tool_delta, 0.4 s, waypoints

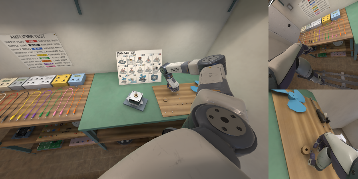R 335 595 549, 0 100 0, 76 0 -65, 9, tips 17 30 106, 18 64 107, 6 44 74, -10 41 66, -22 39 60. L -518 226 -49, 0 100 0, 59 0 -81, 96, tips 15 12 123, 21 -106 124, 4 -106 125, -13 -107 122, -28 -104 102. Base. Camera 611, 0 73 69, 100 0 0

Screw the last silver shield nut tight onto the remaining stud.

R500500512500500500501t500500500i500500500m500500500r500500500l500500500 L500500500 B500500500
